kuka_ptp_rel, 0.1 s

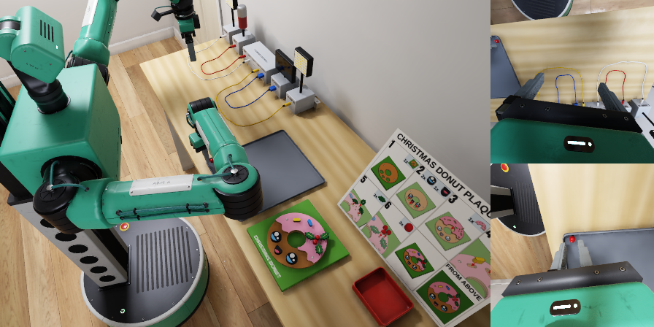R joints 96 15 -101 116 -89 79 -10, 417 25 40, -1 0 -100, 94 35 -1, 23. L joints 147 69 -123 122 116 -98 49, 421 354 260, 0 0 -100, 0 100 0, 110. Torso joints 563. Base. Camera 425 -756 925, 9 63 -77, 98 -20 -6

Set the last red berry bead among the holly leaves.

R: PTP_REL {A1 -0.27, A2 -0.35, A3 -0.48, A4 0.00, A5 -0.89, A6 -0.22, A7 0.48}
R: GRIP(16.0)
